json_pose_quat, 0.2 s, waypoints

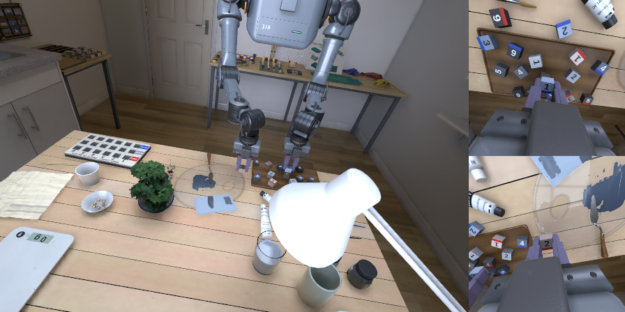R 525 -73 71, 0 0 -100, -4 -100 0, 24. L 470 118 71, 0 0 -100, -4 -100 0, 24. Base. Camera 1200 -108 616, -80 -1 -59, -10 99 13
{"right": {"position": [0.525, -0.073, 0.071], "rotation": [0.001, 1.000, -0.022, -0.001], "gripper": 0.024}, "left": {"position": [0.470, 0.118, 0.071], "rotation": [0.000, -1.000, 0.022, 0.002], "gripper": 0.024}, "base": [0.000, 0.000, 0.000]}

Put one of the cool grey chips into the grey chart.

{"right": {"position": [0.525, -0.076, 0.071], "rotation": [0.002, 1.000, -0.022, -0.001], "gripper": 0.000}, "left": {"position": [0.470, 0.116, 0.071], "rotation": [0.000, -1.000, 0.030, 0.003], "gripper": 0.000}, "base": [0.000, -0.046, 0.000]}
